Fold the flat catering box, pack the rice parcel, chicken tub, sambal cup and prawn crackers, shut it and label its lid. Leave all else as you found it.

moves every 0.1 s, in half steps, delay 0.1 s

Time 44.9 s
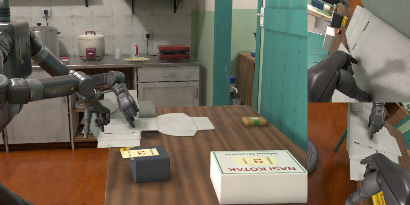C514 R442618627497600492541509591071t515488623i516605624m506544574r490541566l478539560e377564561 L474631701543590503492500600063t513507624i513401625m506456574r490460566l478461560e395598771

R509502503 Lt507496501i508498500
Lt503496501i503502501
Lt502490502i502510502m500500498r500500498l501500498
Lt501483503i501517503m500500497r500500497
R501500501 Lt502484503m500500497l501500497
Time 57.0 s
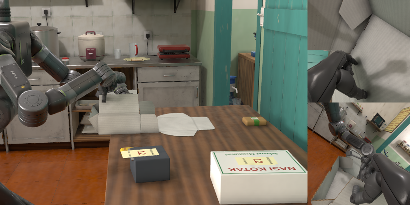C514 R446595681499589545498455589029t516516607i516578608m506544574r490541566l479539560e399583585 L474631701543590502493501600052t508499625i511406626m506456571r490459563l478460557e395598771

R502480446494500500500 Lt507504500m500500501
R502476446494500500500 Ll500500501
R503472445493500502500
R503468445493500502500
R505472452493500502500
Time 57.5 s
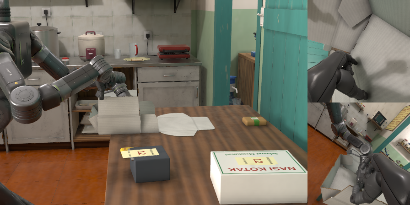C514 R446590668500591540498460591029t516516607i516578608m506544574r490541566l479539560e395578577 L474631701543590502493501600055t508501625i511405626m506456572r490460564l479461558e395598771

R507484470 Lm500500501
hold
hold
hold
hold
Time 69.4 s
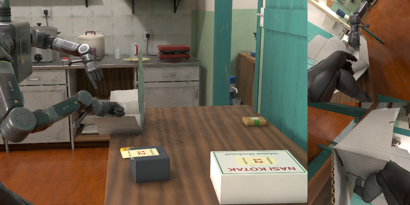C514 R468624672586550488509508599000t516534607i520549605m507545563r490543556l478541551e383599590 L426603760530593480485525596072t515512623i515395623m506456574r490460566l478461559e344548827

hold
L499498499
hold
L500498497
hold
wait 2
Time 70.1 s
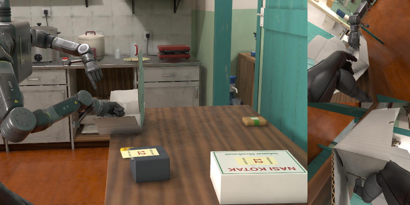C514 R468624672586550488509508599000t516534607i520549605m507545563r490543556l478541551e383599590 L426603759530593480485525596072t515512623i515395623m506456574r490460566l478461559e344547827

Li501500500m500500502
Li503500501m499497518
Li506499501m498481539
Li507500501m500449547
Lm501446533
Li503500500m502459512
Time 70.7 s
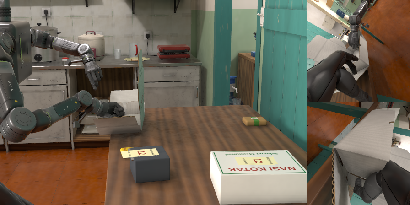C514 R468624672586550488509508599000t516534607i520549605m507545563r490543556l478541551e383599590 L426603759530593480485525596087t515512623i522395624m505426622r490460566l478461559e344547827

Lm501479500
hold
hold
L534506519494506500500t500492502i500502501m500504500
L568514539487516499500t500486501i500508500m500510500
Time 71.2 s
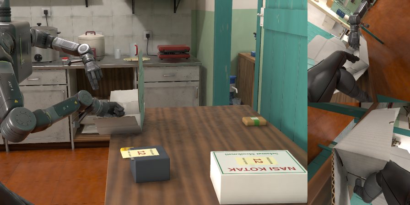C514 R468624672586550488509508599000t516534607i520549605m507545563r490543556l478541551e383599590 L426603760530593480485525596096t515512623i524397625m506394625r490460566l478461559e344547827

L591520550483522500500t500484501i500511500m500512500
L597520549483524500500t500488500i500510499m500512500
L598520548483524500500t500490500i500510500m500512500
L596520548483524500500t500494500i500505500m500511500
L587522543484522499500t500495500i500505500m500505500
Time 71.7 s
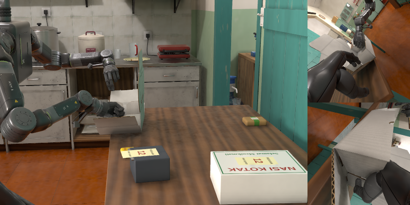C514 R468624673586550488509508599000t516534607i520549605m507545563r490543556l478541551e383599590 L448607771525589461503539592065t515492624i523412625m506412625r490460566l478461559e361575816

L578524534484520499500t500499500i500501500m500501500
L563528519484518499500t501487499i500506500m500505499r500500499l501500499
L541540489483514500500t500499500i500501500m500501500r499500500l501500500
L521544461484508502500t500488499i500507500m500507499r500500498l500500499
L505516446490504502500t499506500i501500500m500499500r500500501l500500501
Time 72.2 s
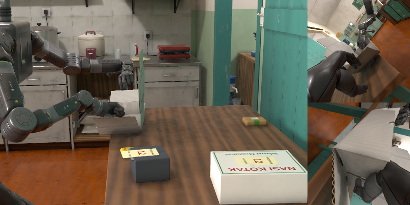C514 R468624672585551488509508599000t516534607i520549605m507545563r490543556l478541551e383599590 L463615774518581444517553583052t515484624i523417625m506418625r490460566l479461559e389579801

L499474443496500499500e482514505
L499454441i500498500r500500501e476508513
L500454436e483508509
L503454433501500499500m500499501
L503458433500500497500
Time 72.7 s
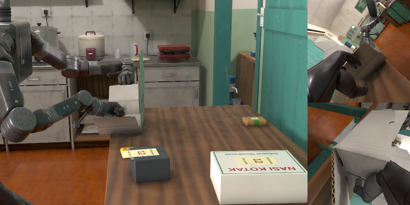C514 R468624672585551488509508599000t516534607i520549605m507545563r490543556l478541551e383599590 L463609759518579442518555581056t514489624i524418625m506418625r490460566l479461560e388582799

L505466432
L503476428497500497500m500499500
L503490425496500496500
L504502424496500496500
L504510424496502496500
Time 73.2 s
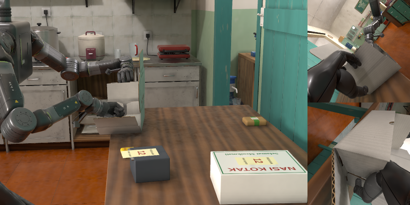C514 R468624672585551488509509599000t516534607i520549605m507545563r490543556l478541551e383599590 L464603742520578441520556580057t514489624i524418625m506417625r490460566l479461560e388585797

L503514428496502493500e507518476
L502522441497500492500
L501534453501498490500i500498500
L498540462510496487500
L495540468520492486500i500497500
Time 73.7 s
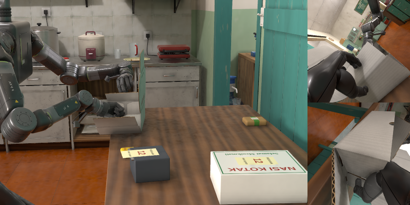C514 R468624672585551487509509599000t516534607i520549605m507545563r490543556l478541551e384599590 L465608728525576439523556579056t515489624i523419625m506417625r490460566l479461560e389590791

L494534472529488487500m500501500
L494528477531486488500i501498500
L496516487521490493500
hold
Li501501500
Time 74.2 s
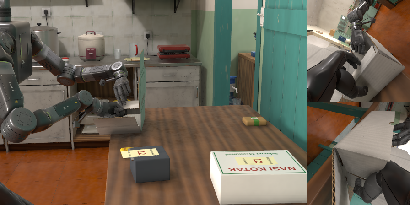C514 R468624672585551487510509599000t516534607i520549605m507545563r490543556l478541551e383599590 L464615723536583457521538590058t515489624i524415625m506417625r490460566l479461560e385592793

L500500500
Lt500499500i501500500m500501500
L496504496506498497500t500494500i500501500m500505500
L491510492511496494500m500505500
L487514487517494491500m500505500
L486516486518492490500t500496500m500505500
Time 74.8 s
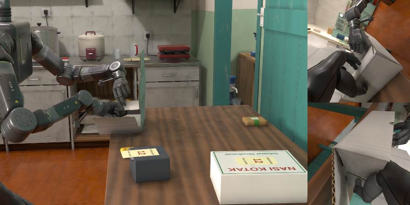C514 R468624672585551487510509599000t516534607i520549605m507545563r490543556l478541551e383599590 L464616723539584462520533592052t514485624i524415625m506422626r490460566l479461560e384592794

L487518485524488493500t502493499i500504500m500503499l500500499
L493520487530486495500r500500498l500500498
L500518489533484498500
L503516491531484500500r500499498
L504514493528484500500t504492500r500499498l501500499
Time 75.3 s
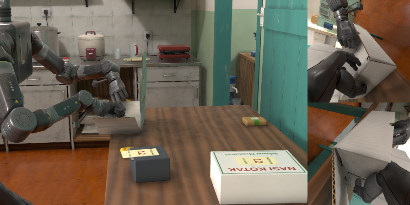C514 R468624672585551488509509599000t516534607i520549605m507545563r490543556l478541551e384599590 L463620722546588486510510599048t513484624i523418625m506424625r490460564l478461558e383590796

L503512494525486500500t503490499i500504500m500503500l501499499
L503510494523488500500t503489499m500504500r500500498l500499498
L503510497520490500500t502488499i500505500m500505500
L503508497517492500500t502486498i500504500m500505499
L503506497514492500500t502485498i500505500m500506499r500500499
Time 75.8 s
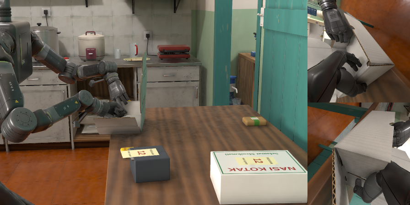C514 R468624672585551487510509599000t516534607i520549605m507545563r490543556l478541551e384599590 L463623722547588510499489599040t514480624i524423625m506427625r490459562l478460556e388589793

L503504497513492498500t502485498i499505500m500506499
L501504499511494500500t503484497i499505499m500507499l501500499
L501504499508494500500t503483496i499505499m500507498r500499499
L500504497508496500500t503482496i500505499m500508498
L500504497508496500500t503482496i500506499m500508498l500500499
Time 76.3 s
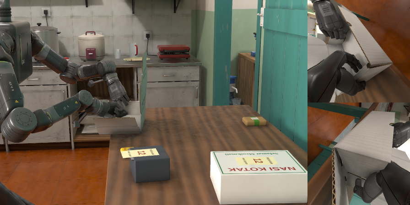C514 R468624672585551487509509599000t516534607i520549605m507545563r490543556l478541551e384599590 L464623723547586520494481598029t514475623i523429624m506432624r490459561l479460555e390589791

Lt503482495i500506499r500500499
L499504496504498501500t503481495i500506499m500508498
L499502496504498501500t504480494m500509498
L499502499504498501500t504478493i500505499r500500499
Lt504476492i499506499m499510497l500499499
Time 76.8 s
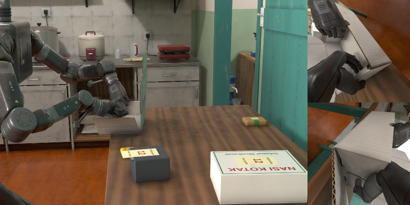C514 R468624672585551487509509599000t516534607i520549605m507545563r490543556l478541551e384599590 L464624724547585525492476597024t514473624i523434624m507434624r490459560l479460554e391589790

Lt504475492m499511497
L499502501t504474491i499507498r499499499
hold
L500502503t505473490i500508498m500513496r500499499l500500499
Lt505472489m500513495
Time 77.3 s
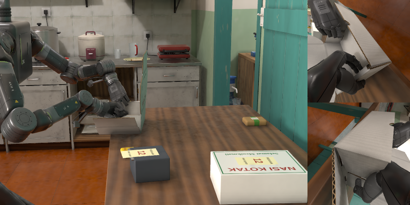C514 R468624672585551487510509599000t516534607i520549605m507545563r490543556l478541551e384599590 L464624724547585525492476597022t514471624i523434624m506434625r490458559l478459553e391589791

L500502503
Lt504471488i499509497m499514494r500500499
hold
Lt504470488i498510497m499515494l501500499
Lt505468487i498512497m499517494r500500499
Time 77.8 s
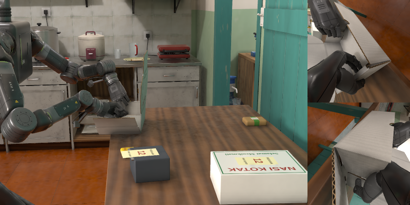C514 R468624672585551487509509599000t516534608i520549605m507545563r490543556l478541551e384599590 L464624725547585525492476597019t515469623i523435623m506435624r490458558l478459552e391589791

Lt505467486i499512497m499517494l500499499
Lt506467485i499512496m499517493
L499500496501498501500t506468485i499512496m499516493r499499499
L497500497503498500500t506470486m499515494
Lt506470485
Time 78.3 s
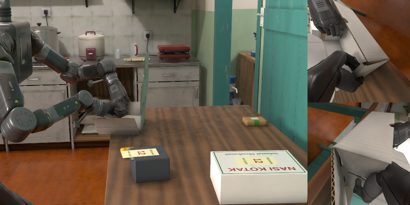C514 R468624672585551488509508599000t516534608i520549605m507545563r490543556l478541551e384599590 L464624726546585527491474596005t514462622i522443622m505442624r490457556l478458551e391589791

Lt506469485i499509497m500516493
L500502497t507469484m501516492
hold
hold
hold
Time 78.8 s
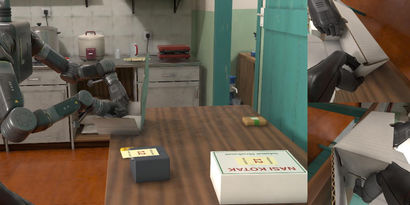C514 R468624672585551488509508599000t516534608i520549605m507545563r490543556l478541551e384599590 L464624725547584527491474596005t515462622i522443623m507442625r489457556l478458551e391589791

L497496503490504510500t505472487i499508497m498513494r500500499
L497488506480510517500t504479491i499504498m499510495l500500499
L500486508473512522500t503485494i500502499m499507497
L504488507471512522500t503490496i500502499m500506497
L504494507472510523500t501493498i500501500m500505498
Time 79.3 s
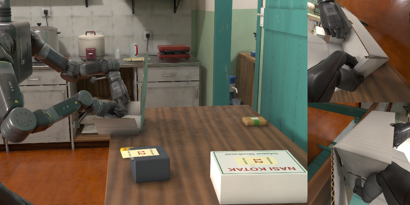C514 R468624672585551488509508599000t516534608i520549605m507546563r490543556l478541551e383599590 L463623726538592513499486599005t516461622i523441623m506441625r490457555l478458550e391587793

L504496507474508524500t501495499
L504500507475506526500t500494499m500506498
L506504508476506527500i500501500
L504512507485504519500t499494498m499505499
L503520506t500493498
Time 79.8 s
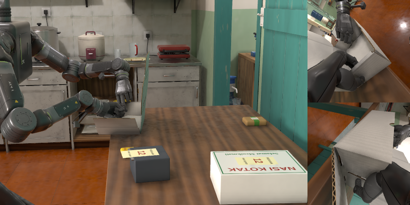C514 R468624672585551488509508599000t516534608i520549605m507545563r490543556l478541551e384599590 L464622726519598490507509599007t516464624i523441624m506443625r489457555l478458550e393587791

L500522506i500500501m500503499
hold
Lt499492498i500499500
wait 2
R500506500t500504498i501496497 L500518506513496504500t499493498
R500502500t500501500i500499500 L500516503521494504500t500493497m499503498
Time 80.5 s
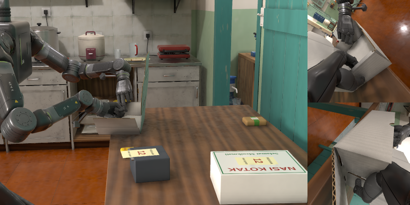C514 R468624672585551488509509599000t516534608i520549605m507545563r490543556l478541551e384599590 L464622726519598489507510599007t516464624i523441624m507443625r489456555l478458550e393587791

R500500500t500499500i500501500 L500514503518494504500t500493498
R500492500t500498500i500502500 Lm499505498l501500501
R500468500500500497500t500497500i500503500
R499442499501500501500t500497500i500503500
R496430493507498513500t500493499i498512501m500499504r500500503l500500502
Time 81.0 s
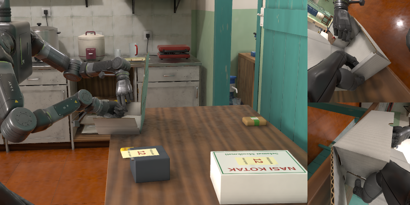C514 R468622672585551488509509599001t516532608i520551605m507545563r490543556l478541551e384599589 L464622726519598498505501600007t516463624i523441624m506442625r490457554l478458550e395585790

R488436486512496525500t500490500i497517502m500499506r500499504l500499503
R486444480515494534500t500487501i497520502m500500506r500498507l501498506
R484454479515492537500t498486505i497518503m500500506
R486462480515492537500t499492502m500499505r500500504l500500503
R486464480515492537500t500497499i499506501m500499504r500500502l500500502
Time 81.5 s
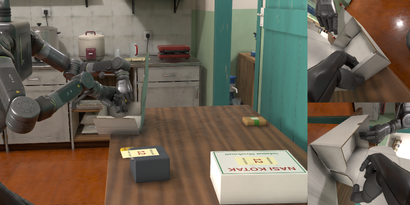C514 R465608669574567496504501600027t516517609i516573608m507544570r490541562l479539556e391587581 L464622726518598498505501600006t516463624i523441624m506442625r490457554l478458551e395585790

R486464480516492538500t501501497r500500502l500500502
R486464480516492538500l501499502
R486464480516492538500r500500502
R484466482515492537500
R486464480515492537500m500500501
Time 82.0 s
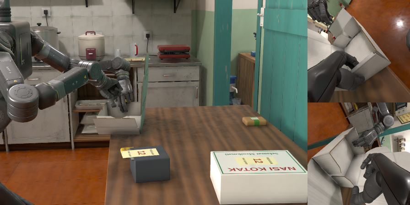C514 R460600664549586510499488599032t516515608i516579609m507543574r490541565l479539559e394576575 L464622726518598498505501600007t516463624i523441624m506442625r490457554l478458551e395585790

R486468483513494535500
R491478489510496524500
hold
hold
hold
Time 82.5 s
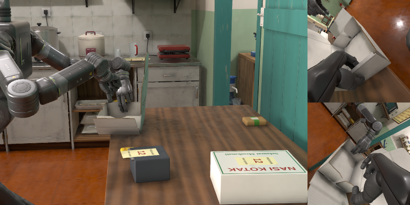C514 R456594661528594521498479598032t516515608i516579609m507543574r490541566l479539559e395572573 L464622726518598498505501600007t516463624i523441624m506442625r490457554l478458551e395585790

R500498503 Lt499494498
hold
Rt500499501i500501502
Rt501496507i501507509m499501511
Rt502487514i502517515m498515535
Rt500479514i506522512m499537547
Rt497478507i505515506m501558537
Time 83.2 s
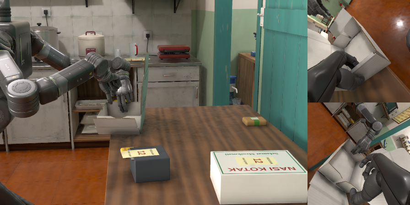C514 R456594661528594521499479598049t517506619i516593622m505548599r490541566l479539559e395572573 L464622726518598498505501600007t516463624i523441624m506442625r490457554l478458551e395585790

Rt500487502i506506502m502549517
Rt499495500i504503500m501529502
Rt500498499m500511499
Rt499499499
R500498489501500501500t500504501i500496501m500496500
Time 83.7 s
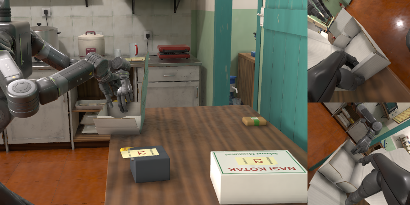C514 R456594661528594521499479598096t515488623i524605625m506606625r490541566l479539559e395572573 L464622726518598498505501600007t516463624i523441624m506442625r490457554l478458551e395585790

R496494452507498501500t500511502i500489501m500489500
R493490415514498500500t500515502i500488501m500488500
R491490394517496500500i500489500m500488500
R493496393517496500500i500490499m500488500
R497510397517496500500i500491499m500489500
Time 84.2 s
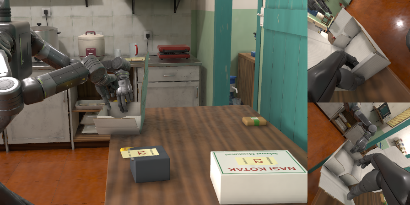C514 R454592642528591531496469595070t515504627i524589626m506590625r490541566l479539559e382567564 L464622726518598498504501600007t515463624i523441624m506442625r490457554l478458551e395585790

R500528402517496500500t500501498i500496500m500495500
R501550412517496503500t500507499i500497500m500497500e466502489
R503568425517494503500t500505500i500495500m500496500r500500499e482518502
R506580442517494503500t500499500i500499500m500499500r500499500
R507584467518494501500t500502500
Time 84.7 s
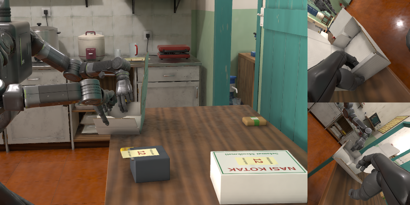C514 R454603623526586544494456589058t515509625i524581625m506582625r490541566l479539559e374567561 L464622726518598498504501600007t515463624i523441624m506442625r490457554l478458551e395585790

R507578507518496501500i500502500
R508558538517496500500
R507512556
R507474559
R508454564e514492500 Lt498494498
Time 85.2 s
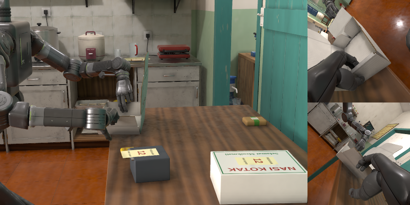C514 R456615628524579556491444583057t515510625i524583625m506583625r490540566l479539559e376580568 L464622726518598498505501600007t515463624i523441624m506442625r490457554l478458551e395585790

R509456565500500500500e517494503
R511456566501500499500e521498507
R511460566500500497500
R512468568500500497500
R512480573501500496500
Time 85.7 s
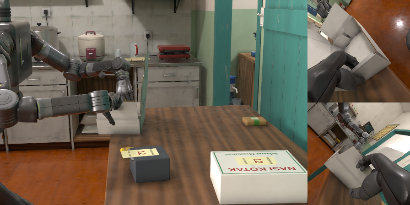C514 R458604645525579556490445583057t515510625i524583625m506583625r490540566l479539559e381579570 L464622726518598498504501600007t515463624i523441624m506442625r490457554l478458551e395585790

R514496575504500496500
R512506576503498494500m501500500
R512510573503498494500
R511514569503500494500e523522531
R509526556503500491500e513522527
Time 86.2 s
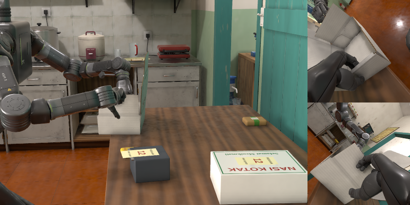C514 R461604661527577558487443581057t515510625i524582625m507583625r490540566l479539559e387585577 L464622726518598498504501600007t515463624i523441624m506442625r490457554l478458551e395585790

R505536544497502489500m499500500
R502540535487504490500
R499538533476508490500
R498534528469512492500i500501501
R498526523469514492500
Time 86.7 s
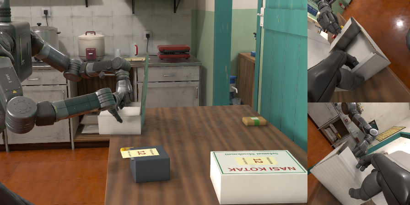C514 R462613670535579550485452587057t515511625i524583625m506583625r490540566l479539559e389588581 L464622726518598498504501600007t515463624i523441624m506443625r490457554l478458551e395585790

R499514513480510495500
Ri500499500
Ri500498500
hold
Rt500501500i500501500m500499500
R499506504494502497500t500505500m500495500
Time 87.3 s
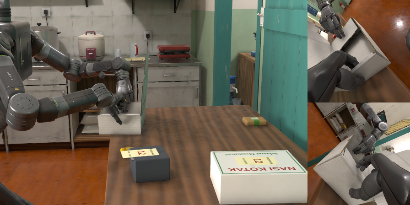C514 R462615672540583539489463592058t515511625i523585626m506583625r490540566l479539559e391585580 L464622726518598498504501600007t515463624i523441624m506443625r490457555l478458551e395585790

R493512510486506495500
R488516516482508493500i500501500m500495500
R486516517480508492500t500504500m500495500
R492516514476510496500t500501500m500499500
R497518511470514499500t501508499i500497500m500498500r500501499l500500499
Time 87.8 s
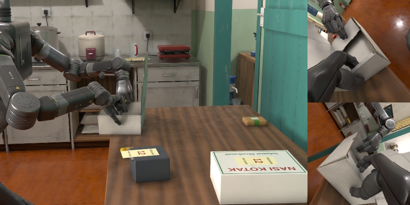C514 R460618674545585528492473596053t515514625i523586626m506577625r490540566l479539559e392584579 L464622726518598498504501600007t515463624i523441624m506443625r490457555l478458551e395585790

R502518510467516502500t502509499r500501498
R504516507467516502500l500501498
R506514506473516502500t503508499m500497499r500500498
R507512504476514502500t503509499i500498500r500500498
R506512503477512503500t503511499i500496500m500495499l501500499
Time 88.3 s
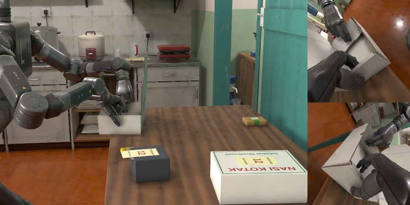C514 R460622674547588499506499600048t514517624i523584626m506576625r490541564l478540557e398586586 L464622726518598498504501600007t515463624i523441624m506443625r490457555l478458551e395585790

R503510503479510502500t502511499i500495500m500495500r500500498
R501510501482510502500t502513499i500495500m500494500l500500499
R503506503484508502500t502514498i500495499m500494499l500500499
R504506501487508502500t502515497i500495499m500493498
R503506500490506502500t502516497i500495499m500492498r500501499l500500499
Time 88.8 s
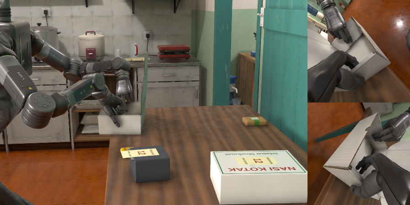C514 R461623673546587481514514598038t515521624i523577625m506572624r490541562l479540556e402587592 L464622726518598498504501600007t515463624i523441624m506443625r490457555l478458551e395585790

R500504500490506502500t502517497i500495500m500492499
R501504501490504502500t503518497i500496500m500492499
R500504503493504502500t503518496i500495499m500491498r500500499
R500504503494502503500t503520495i500495499m500491497l501501499
R500504503496502501500t503520494i500494499m500491497r500500499
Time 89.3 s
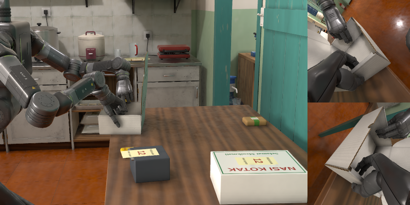C514 R461624672545585473518521596027t515527624i523571625m506566624r490541561l478540555e404587594 L464623726518598498504501600007t515464624i523441624m506443625r490457555l478458551e395585790

R500504503496502501500t503521494m500490497
R499504501t503523493i499496499m500489497r500500499l500500499
Rt503524492i499496499
R499504499t504525492i499495499m500488496r500501499
R499504499497500503500t504526491
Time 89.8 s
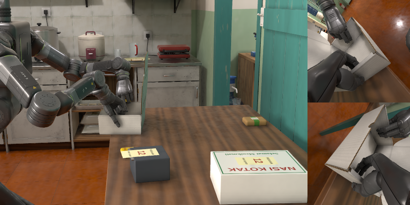C514 R461624672544585471519523595023t515528624i523567624m506566625r490541559l478540554e404587594 L464623726518598498504501600007t515464624i523441624m506443625r490457555l478458551e395585790

R499504499i500495499m499486495r500501499
R499504499t504527490i500494498l500501499
hold
R500504497t504529489i499493498m500485494r500500499
hold
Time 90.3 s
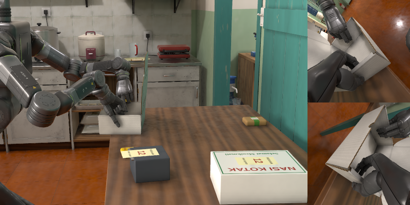C514 R461624671544585471518523595022t515529624i523567624m506566625r490542558l478541553e404586594 L464623726518598498504501600007t515464624i523441624m506443625r490457555l478458551e395585790

Rt504530488i499492498m499484494
R499504499t504530487i499491498m499483493r500500499l500500499
Rt504531487m499482493
Rt505532486i500491497
Rt505534485i499489497m500480492r499501499
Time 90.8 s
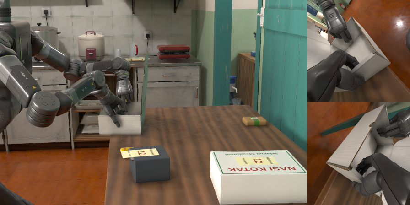C514 R461624671544585470519524595018t515531623i522564624m506564624r490542557l478541552e404586594 L464623726518598498504501600007t515464624i523441624m506443625r490457555l478458551e395585790

R499502501497502500500t505534485i499489497
R499502501496502501500m499482492
Rt505532485i500493498m498483492r500500499l500500499
Ri500493498 Lt500492498
R499502504
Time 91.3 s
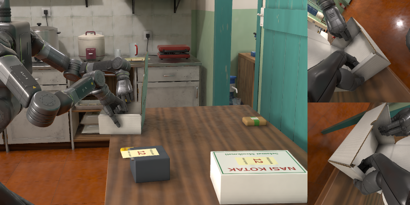C514 R461624670543584468520526595005t515538622i522557622m506558624r490543556l478541551e404586594 L464623727518598498504501600007t514464624i523441624m506444625r490457555l478458551e395585790

Rm497483491
hold
hold
R496498499511494508500t504529486i499496498m495485492
R496492493521488515500t503522491i499500500m495488495
